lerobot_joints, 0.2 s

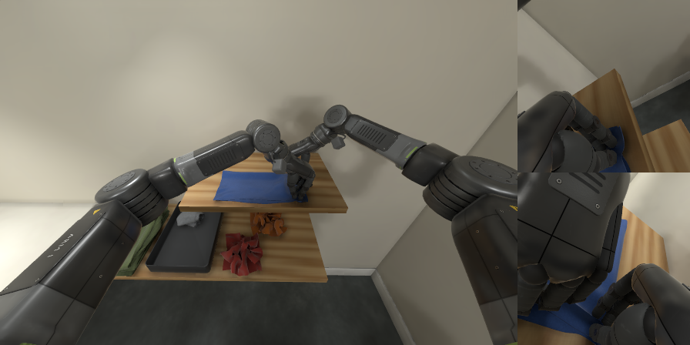R joints 96 29 -89 59 123 -73 -55, 576 -125 347, 0 2 -100, 14 99 2, 3, tips 15 35 125, 21 55 126, 4 51 126, -13 49 121, -28 52 110. L joints 85 9 -72 78 91 -68 -15, 469 -121 348, 1 -3 -100, -14 99 -3, 1, tips 14 -37 125, 22 -52 126, 4 -54 126, -13 -50 122, -27 -54 109. Torso joints 398. Base. Head 0 35. Camera 80 -2 707, 81 0 -58, 0 -100 0
{"right_j1.pos": 95.5, "right_j2.pos": 29.4, "right_j3.pos": -88.6, "right_j4.pos": 59.1, "right_j5.pos": 123.0, "right_j6.pos": -72.8, "right_j7.pos": -55.4, "right_grip.pos": 3, "right_thumb_x.pos": 15.1, "right_thumb_y.pos": 35.1, "right_thumb_z.pos": 124.9, "right_index_x.pos": 20.8, "right_index_y.pos": 54.9, "right_index_z.pos": 125.5, "right_middle_x.pos": 3.6, "right_middle_y.pos": 50.7, "right_middle_z.pos": 125.8, "right_ring_x.pos": -12.8, "right_ring_y.pos": 49.3, "right_ring_z.pos": 121.4, "right_little_x.pos": -28.0, "right_little_y.pos": 52.4, "right_little_z.pos": 109.8, "left_j1.pos": 85.3, "left_j2.pos": 8.6, "left_j3.pos": -71.8, "left_j4.pos": 78.0, "left_j5.pos": 91.2, "left_j6.pos": -68.3, "left_j7.pos": -15.1, "left_grip.pos": 1, "left_thumb_x.pos": 13.6, "left_thumb_y.pos": -36.9, "left_thumb_z.pos": 125.5, "left_index_x.pos": 21.7, "left_index_y.pos": -52.3, "left_index_z.pos": 126.3, "left_middle_x.pos": 3.9, "left_middle_y.pos": -53.7, "left_middle_z.pos": 126.4, "left_ring_x.pos": -12.8, "left_ring_y.pos": -50.0, "left_ring_z.pos": 121.7, "left_little_x.pos": -27.5, "left_little_y.pos": -54.5, "left_little_z.pos": 109.2, "t1.pos": 398.4, "forward.pos": 0.0, "left.pos": 0.0, "turn_left.pos": 0.0, "pan.pos": 0.1, "tilt.pos": 35.4}

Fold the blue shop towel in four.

{"right_j1.pos": 95.2, "right_j2.pos": 29.2, "right_j3.pos": -88.6, "right_j4.pos": 58.7, "right_j5.pos": 123.0, "right_j6.pos": -72.8, "right_j7.pos": -55.7, "right_grip.pos": 0, "right_thumb_x.pos": 15.0, "right_thumb_y.pos": 36.1, "right_thumb_z.pos": 124.5, "right_index_x.pos": 20.8, "right_index_y.pos": 49.9, "right_index_z.pos": 125.5, "right_middle_x.pos": 3.7, "right_middle_y.pos": 46.6, "right_middle_z.pos": 125.5, "right_ring_x.pos": -12.8, "right_ring_y.pos": 47.0, "right_ring_z.pos": 121.2, "right_little_x.pos": -27.9, "right_little_y.pos": 49.2, "right_little_z.pos": 108.7, "left_j1.pos": 85.0, "left_j2.pos": 8.7, "left_j3.pos": -71.9, "left_j4.pos": 78.0, "left_j5.pos": 91.2, "left_j6.pos": -68.3, "left_j7.pos": -15.3, "left_grip.pos": 0, "left_thumb_x.pos": 15.4, "left_thumb_y.pos": -41.0, "left_thumb_z.pos": 124.4, "left_index_x.pos": 20.6, "left_index_y.pos": -50.4, "left_index_z.pos": 124.9, "left_middle_x.pos": 4.0, "left_middle_y.pos": -47.5, "left_middle_z.pos": 125.1, "left_ring_x.pos": -12.6, "left_ring_y.pos": -47.2, "left_ring_z.pos": 121.2, "left_little_x.pos": -27.5, "left_little_y.pos": -49.5, "left_little_z.pos": 109.2, "t1.pos": 398.2, "forward.pos": 0.0, "left.pos": 0.1, "turn_left.pos": 0.0, "pan.pos": 0.1, "tilt.pos": 35.4}
